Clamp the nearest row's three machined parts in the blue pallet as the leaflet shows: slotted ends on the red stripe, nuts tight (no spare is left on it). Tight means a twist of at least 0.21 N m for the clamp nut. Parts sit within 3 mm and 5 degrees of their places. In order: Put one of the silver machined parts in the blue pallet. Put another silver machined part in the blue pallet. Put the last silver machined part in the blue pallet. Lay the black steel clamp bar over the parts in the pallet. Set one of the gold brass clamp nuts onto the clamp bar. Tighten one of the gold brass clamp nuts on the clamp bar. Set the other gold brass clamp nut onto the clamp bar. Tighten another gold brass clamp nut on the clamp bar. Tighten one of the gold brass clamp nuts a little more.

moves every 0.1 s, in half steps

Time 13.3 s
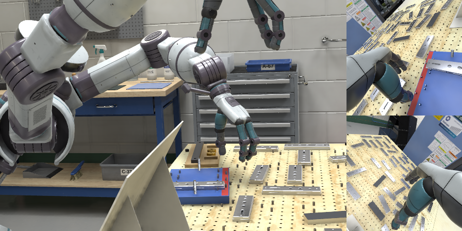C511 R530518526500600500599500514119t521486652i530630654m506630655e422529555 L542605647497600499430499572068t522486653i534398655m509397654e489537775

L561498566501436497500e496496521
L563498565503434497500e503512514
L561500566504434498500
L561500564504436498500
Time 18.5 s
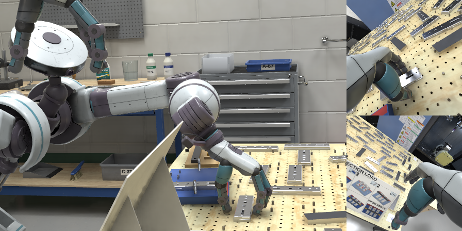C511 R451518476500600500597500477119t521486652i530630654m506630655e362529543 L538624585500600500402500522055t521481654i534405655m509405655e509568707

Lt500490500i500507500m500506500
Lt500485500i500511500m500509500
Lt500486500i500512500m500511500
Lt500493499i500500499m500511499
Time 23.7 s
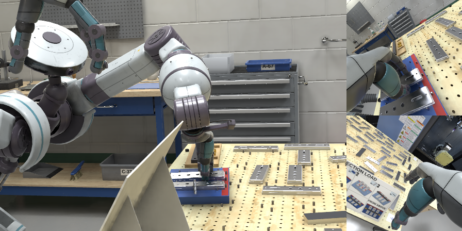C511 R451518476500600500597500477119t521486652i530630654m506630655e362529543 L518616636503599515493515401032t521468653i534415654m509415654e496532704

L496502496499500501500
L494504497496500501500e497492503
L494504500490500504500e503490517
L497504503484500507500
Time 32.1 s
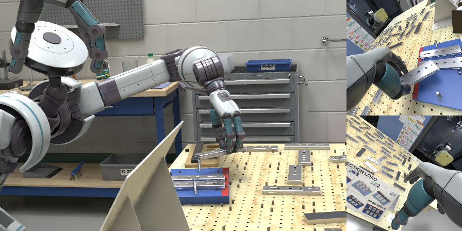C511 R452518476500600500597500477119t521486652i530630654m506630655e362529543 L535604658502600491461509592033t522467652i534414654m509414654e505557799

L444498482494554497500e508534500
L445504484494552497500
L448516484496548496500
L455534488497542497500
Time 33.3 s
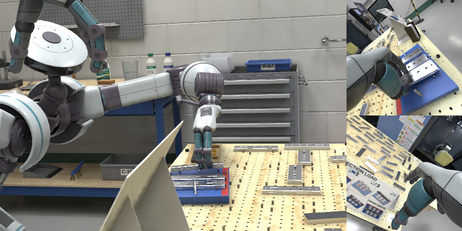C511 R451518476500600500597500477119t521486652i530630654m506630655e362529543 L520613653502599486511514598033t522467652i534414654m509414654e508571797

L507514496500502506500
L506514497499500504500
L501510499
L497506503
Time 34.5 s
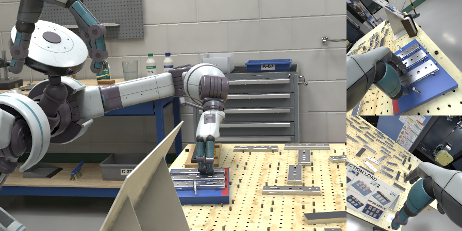C511 R452518476500600500597500477119t521486652i530630654m506630655e362529543 L521618652497600497511503599033t522467652i534414654m509414654e511569791

L500508500
hold
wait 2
L499510499t502484496i499508498m499508498
L499508499t499500500i500501500m500501500
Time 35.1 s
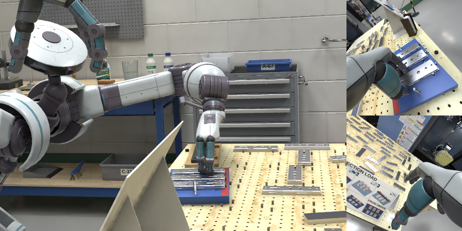C511 R451518476500600500597500477119t521486652i530630654m506630655e362529543 L521618652497600498511502599033t522468652i533414654m509414653e511569790

Lt500501500i500499500m500499500
Li500499500
Li500499500m500498500
Lt500500499i500499500m500497501
Lt500504500i500495500m500493501
Lt500511500i500490500m500487501
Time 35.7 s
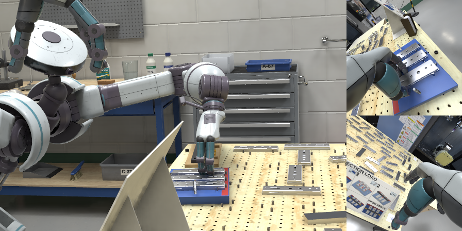C511 R451518476500600500597500477119t521486652i530630654m506630655e362529543 L521618652497600498511502599038t522471652i534411655m509414653e511569790

Lt500514501i500488500m500481501
Lt499513501i500486500m500475502
Li500486500m500474502
L500508492i500486500m500474502
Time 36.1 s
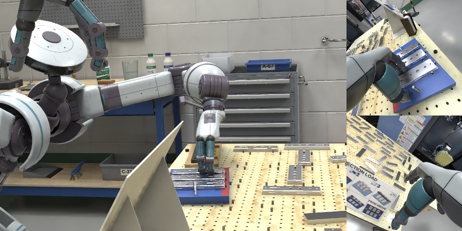C511 R452517477500600500597500477119t521486652i530630654m506630655e362529543 L521618654497600498510502599061t521485653i533403654m509405652e511569791

Lt500501500i500487500m500475502
Li501487500m500475502
Li501487499m501474501
Li501486499m501473501
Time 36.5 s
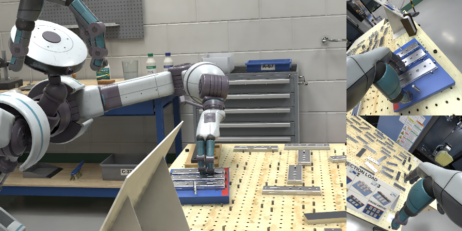C511 R451517477500600500597500477119t521486652i530630654m506630655e362529543 L521618654498600498510502599065t521486653i533400655m509401652e511569791

Lm501473502
L497508483i501486500m500472502
Li501486500m500471502
hold
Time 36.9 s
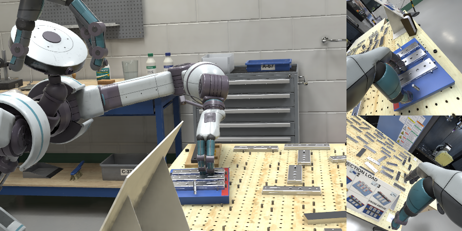C511 R451517477500600500597500477119t521486652i530630654m506630655e362529543 L521617654498600498510502599068t521486653i533398655m509399654e510569792

L497496483i501486499m500471501
L497474483
L496454482m501473500
L497446489i500502500m501499500e500468486
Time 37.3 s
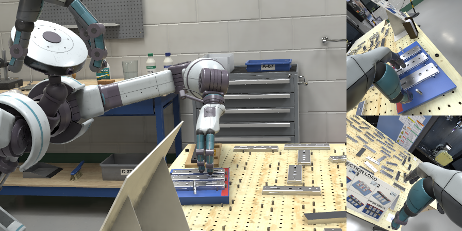C511 R451518476500600500597500477119t521486652i530630654m506630655e361529543 L520612652497600499511502599088t521486653i534385654m509372655e511566789

L500450497i500511501m500521500e497472494
L501474504i499512501m500524500e500484497
L501494504m499517499
Lm500508499
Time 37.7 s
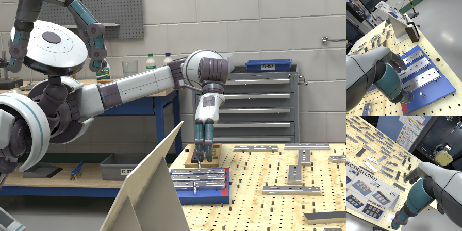C511 R451517476500600500597500477119t521486652i530630654m506630655e362529543 L521605652497600499511501599071t521486653i534396655m509395655e510562789

hold
Li500501500
hold
L500498500
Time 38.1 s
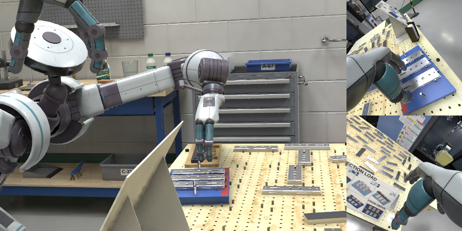C511 R451518476500600500597500477119t521486652i530630654m506630655e362529543 L520605652497600499511501599068t521486653i533398655m509398654e510562789

L499498499
hold
hold
hold
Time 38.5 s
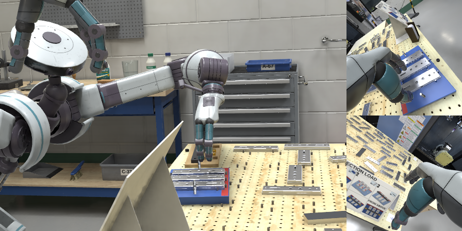C511 R451518476500600500597500477119t521486652i530630654m506630655e362529543 L520605652497600499511501599068t521486653i533398655m509398654e510562789

E502500
E519500
E548500
E579500
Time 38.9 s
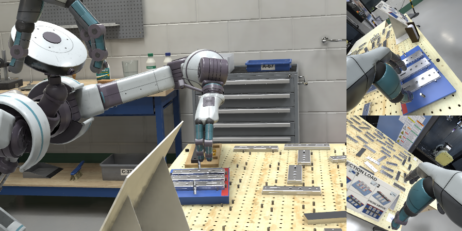C511 R451518476500600500597500477119t521486652i530630654m506630655e362529543 L520605652497600499511501599068t521486653i533398655m509398654e510562789

E595500
E589500
E562500
hold
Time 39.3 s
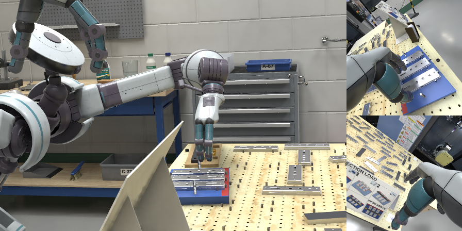C511 R451518476500600500597500477119t521486652i530630654m506630655e362529543 L520605652497600499511501599068t521486653i533398655m509398654e510562789

hold
hold
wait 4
Lt500502500i500497500m499503499
Lt500509501i497489501m498520490
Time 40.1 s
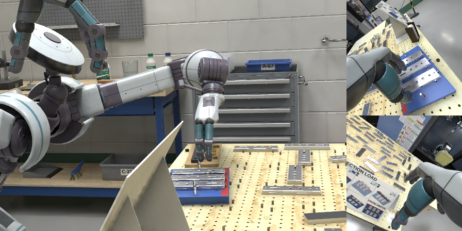C511 R451518476500600500597500477119t521486652i530630654m506630655e362529543 L520605652497600499511501599068t521486653i533397655m509398654e510562789

Lt500519501i494483501m498539470
Lt500520500i490479499m500542451
Lt500518498m501526452
Li494491497
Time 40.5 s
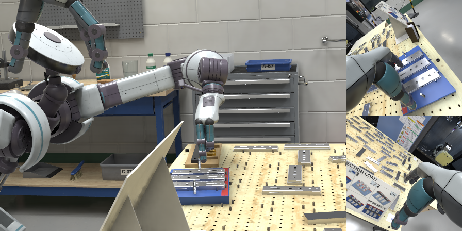C511 R451518476500600500597500477119t521486652i530630654m506630655e362529543 L520605652497600499511501599079t521508653i524374654m508444606e510562789

hold
Lm500501496
hold
hold
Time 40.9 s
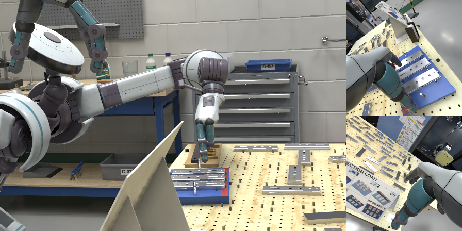C511 R451518476500600500597500477119t521486652i530630654m506630655e362529543 L520605652497600499511501599085t521513652i522371653m508446593e510562789

L499500532500482500500t500496501i500505501m500500499
L499502567500462500500t500492501i500511502
L495500597500448500500t500489501i500513502e449470602
L494498608502440499500t500489500i500513501e438466610
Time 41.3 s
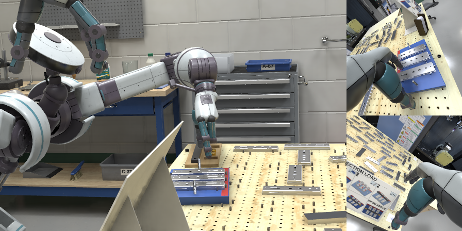C511 R452518476500600500597500477119t521486652i530630654m506630655e362529543 L520605667497600499481500598069t521504653i522383655m508446593e504559803

L493498612502438499500t500489500i500512500e432474609
L494502610502438499500t500490500i500511500e431482599
L497502611502436499500t500490500i500511494e431490591
L495502612504436499500t500490496i501510488e436502581
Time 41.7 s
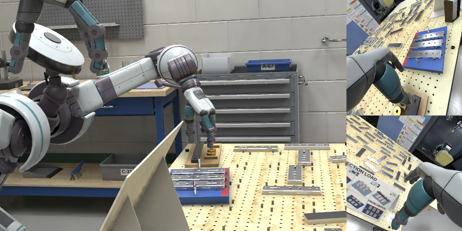C511 R451518476500600500597500477119t521486652i530630654m506630655e362529543 L519606691498600498438500578048t521491653i522399652m508446593e489555825

L496500614504436499500t501489489i502510484e444526573
L496502614504436499500t502489484i503509486
L497504613504436499500t502493486i502509492
L498504607504438499500t502494490i501503497
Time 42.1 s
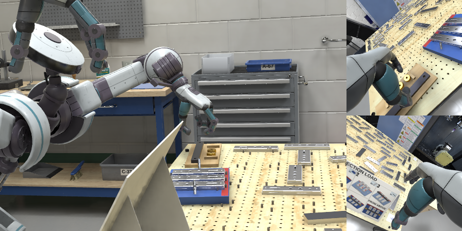C511 R452518476500600500597500477119t521486652i530630654m506630655e362529543 L518606716499600498409500541029t524478637i525411635m508446593e476561841

L497520597504444501500t501495495i501503500e463534538
L496536580504454501500i500502500
L500546550504472501500
L500546521504488501500t500498500
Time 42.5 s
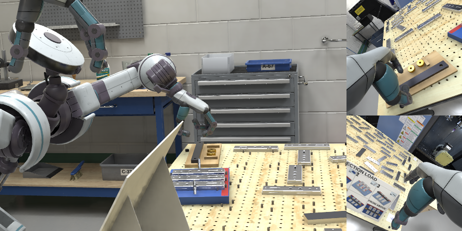C511 R451517476500600500597500477119t521486652i530630654m506630655e362529543 L517614730499600498401499514024t524474633i525413635m508446593e468568848

L501530504t500496500
Lt500497499i501503499
Lt500499500i500501500
Lt500499500
L500502500i500499500
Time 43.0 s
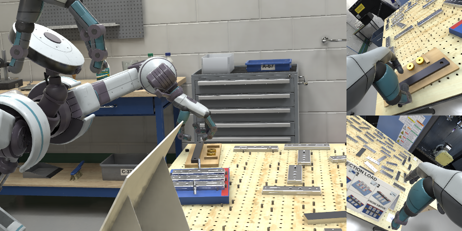C511 R451518476500600500597500477119t521486652i530630654m506630655e362529543 L517616730499600500401499513020t524471633i525414635m508446593e468569848

L500518500i500499500
L500534500
L500540500
L500536500
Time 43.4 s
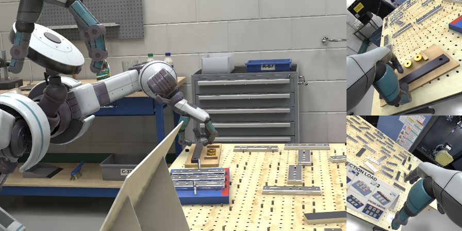C511 R451518476500600500597500477119t521486652i530630654m506630655e362529543 L517622730499600500401499513020t524470633i525414635m508446593e469571848

L500528500e499504502
L500522500
L500512500
hold
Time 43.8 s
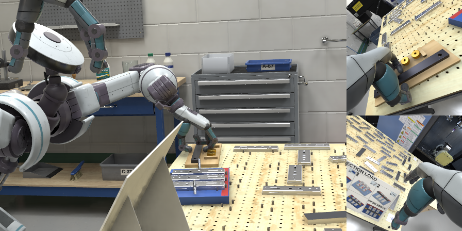C511 R451518476500600500597500477119t521486652i530630654m506630655e362529543 L517627730499600500401499513020t524470633i525414635m508446593e469572848

hold
Lt500498500i500501501
Lt500495500i501504501
hold
Li501505500
